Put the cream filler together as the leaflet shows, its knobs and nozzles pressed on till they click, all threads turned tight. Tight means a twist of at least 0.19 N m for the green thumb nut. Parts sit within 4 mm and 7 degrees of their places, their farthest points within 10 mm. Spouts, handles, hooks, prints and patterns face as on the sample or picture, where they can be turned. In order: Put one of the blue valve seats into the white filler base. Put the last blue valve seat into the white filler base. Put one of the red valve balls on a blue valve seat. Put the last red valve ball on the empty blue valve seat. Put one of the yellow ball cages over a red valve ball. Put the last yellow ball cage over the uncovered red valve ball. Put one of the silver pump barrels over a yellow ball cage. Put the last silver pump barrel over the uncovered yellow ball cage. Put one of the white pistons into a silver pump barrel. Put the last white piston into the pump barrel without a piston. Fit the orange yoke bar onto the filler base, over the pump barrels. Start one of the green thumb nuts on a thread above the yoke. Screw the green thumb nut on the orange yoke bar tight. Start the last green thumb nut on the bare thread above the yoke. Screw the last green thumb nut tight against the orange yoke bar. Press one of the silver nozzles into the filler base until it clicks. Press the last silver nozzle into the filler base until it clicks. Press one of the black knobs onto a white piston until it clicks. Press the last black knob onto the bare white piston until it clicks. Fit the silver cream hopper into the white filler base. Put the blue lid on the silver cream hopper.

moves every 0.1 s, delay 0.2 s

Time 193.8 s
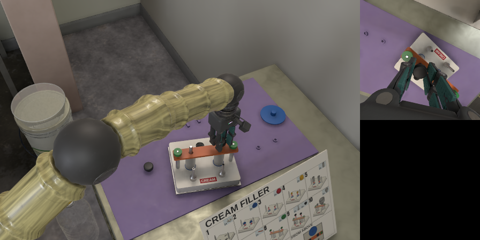C551 R533741428501600501418501443029e461637344

R500502500500500500511
hold
hold
hold
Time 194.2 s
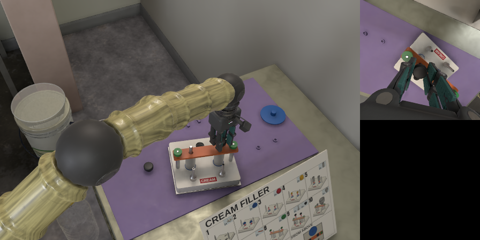C551 R533741428500600501418500443031e462637343

R499498500
R500492500
R499485500
R493477500
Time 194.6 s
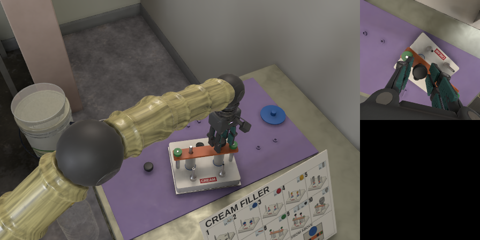C551 R533742428500600501418500443040e462637343

R484474499
R470481499500501500500
R458492498500501500508e481476490
R453500498e481477491
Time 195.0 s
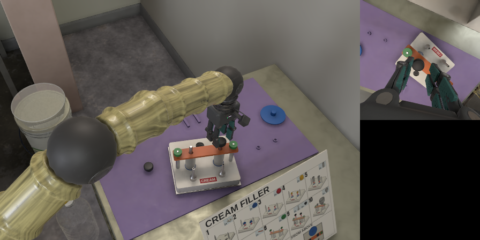C551 R531733428500600501418501443040e458632341

R450504498e479478494
R449506499500501501500e478480497
R449508499e478482498
R451511498e479484500
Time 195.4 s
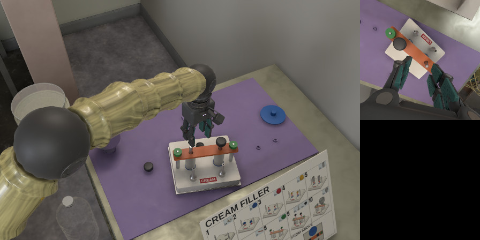C551 R511732427501600501417501444048e449621338

R454515498e481488503
R459523498500501500500e486493507
R466531499
R475539500
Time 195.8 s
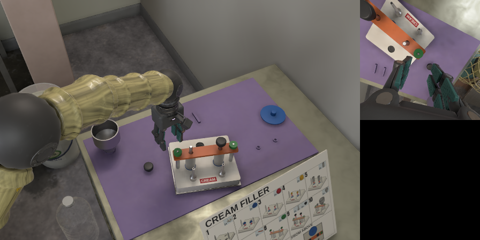C551 R490737427500600501417501444048e439614338

R481545500
R485547500e508516521
R488543500e509516519
R492532499
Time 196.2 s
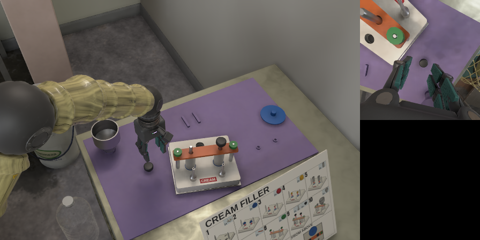C551 R477753427500600501416501445048e437615346

R496520500
R498509500
hold
hold
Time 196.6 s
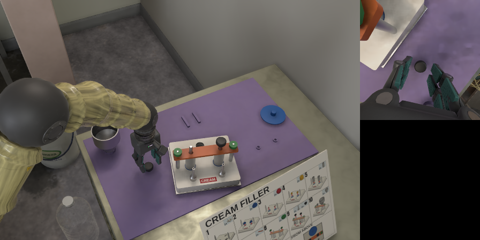C551 R474768427500600501416501445048e439621353

hold
R499507500
R500514500499501501500
R500514500
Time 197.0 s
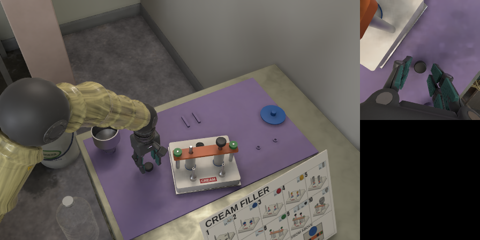C551 R474769427500600501416501445048e440621353

R500509500500500500500
R499504500
hold
R500501500
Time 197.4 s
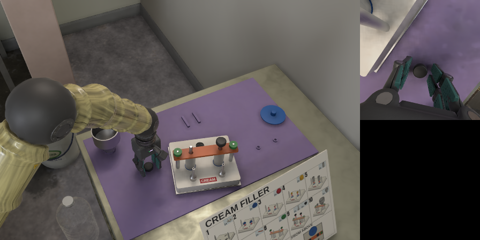C551 R474774426499600500416500446048e441624356

R500501500500500500460
R499500500500500500460
R499499500500500500460
R500499500500500500469
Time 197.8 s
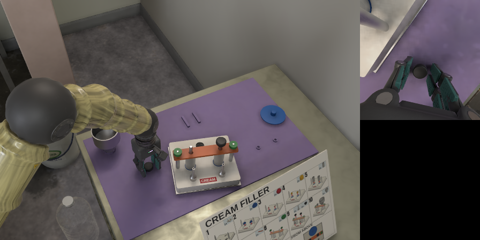C551 R474774427499600501416500446036e441624356

R500498500
R500492500
R500483500e498492489
R501468500e495486482
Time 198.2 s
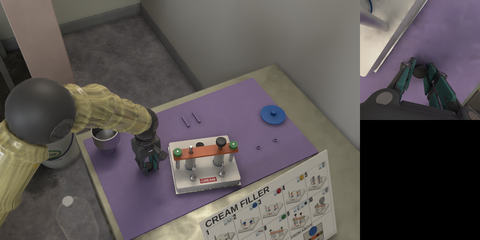C551 R474774427499600501416500446029e441624356

R504455499e491480477
R510449499e492481474
R517449500500501500500e495485474
R524453499e499490477
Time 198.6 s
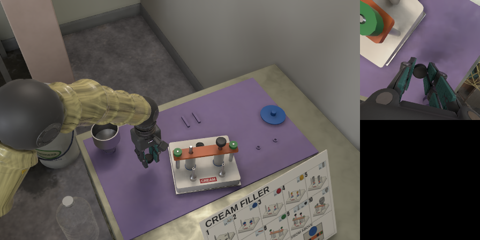C551 R475758426500600501416500446029e438618349

R530457498500502500500e503494481
R538466498500502500500e509500487
R545475498500502500500e515507492
R548487498500502500500e519513497
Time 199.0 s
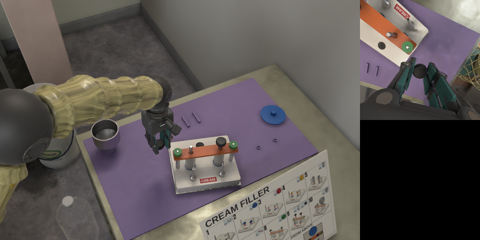C551 R486738426500600501415500448029e438613339

R545496498500502499500e520515501
R533504499500502499500
R519507500
R508507500
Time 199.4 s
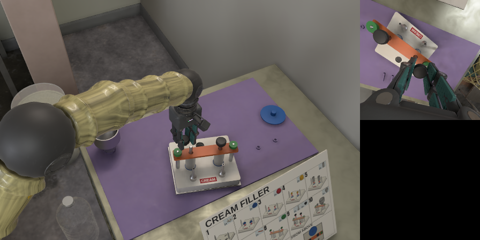C551 R506733424499600501413500450029e445618336

R502504500
hold
hold
R499500500
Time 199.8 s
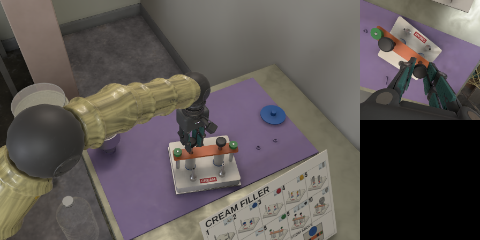C551 R510736424500600501413500451029e448620338

hold
R499500500
R499502500
R499505501
R500506501
R500506500
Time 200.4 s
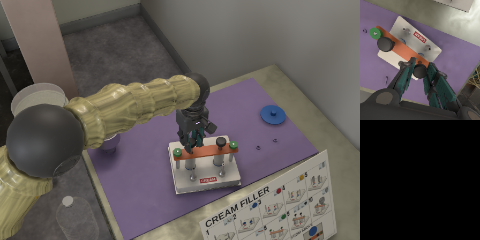C551 R509737424500600501413500451029e448621338

R499506500
R499506500
R500505500
R500503500
